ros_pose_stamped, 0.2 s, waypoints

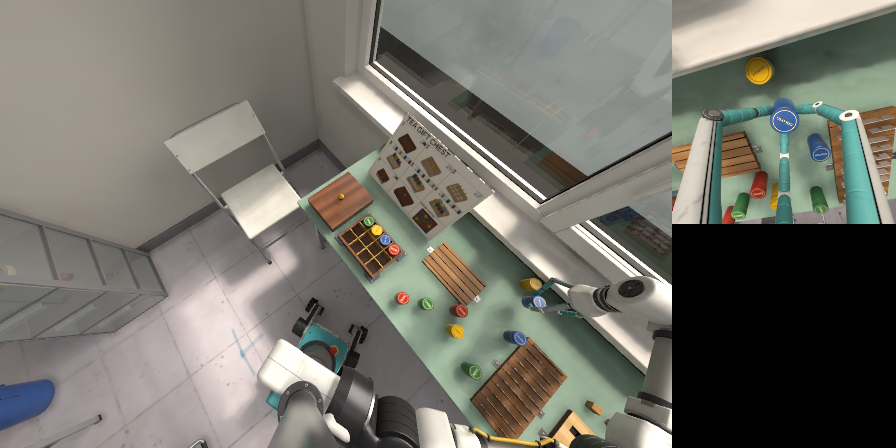R 616 -566 92, 0 0 -100, -93 -37 -1, 38, tips 0 -24 198, 22 13 199, -22 14 199. Base. Camera 260 16 906, 31 18 -93, 49 -87 -1
pose: {position: {x: 0.6165, y: -0.5660, z: 0.0921}, orientation: {x: -0.828, y: 0.560, z: -0.001, w: 0.003}}
gripper: {position: 0.0378}
thumb: {thumb_x: 0.0000, thumb_y: -0.0242, thumb_z: 0.1982}
index: {index_x: 0.0218, index_y: 0.0128, index_z: 0.1991}
middle: {middle_x: -0.0224, middle_y: 0.0137, middle_z: 0.1988}
base: {forward: 0.0000, left: 0.0000, turn_left: 0.000}

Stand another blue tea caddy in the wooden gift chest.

pose: {position: {x: 0.6132, y: -0.5227, z: 0.1255}, orientation: {x: -0.828, y: 0.560, z: 0.001, w: 0.001}}
gripper: {position: 0.0227}
thumb: {thumb_x: 0.0000, thumb_y: -0.0063, thumb_z: 0.1932}
index: {index_x: -0.0021, index_y: -0.0002, index_z: 0.1901}
middle: {middle_x: 0.0017, middle_y: -0.0013, middle_z: 0.1899}
base: {forward: 0.0001, left: 0.0001, turn_left: 0.000}
